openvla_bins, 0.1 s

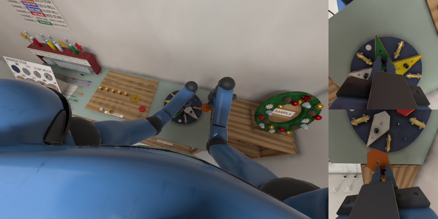R 319 -36 788, 1 41 91, 4 -91 41, 16. L 110 -4 850, -22 56 80, -54 -75 38, 16. Base. Camera 851, 0 -45 -89

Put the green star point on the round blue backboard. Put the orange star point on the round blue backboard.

128 128 128 128 128 128 0 128 131 133 128 128 128 1 128 128 128
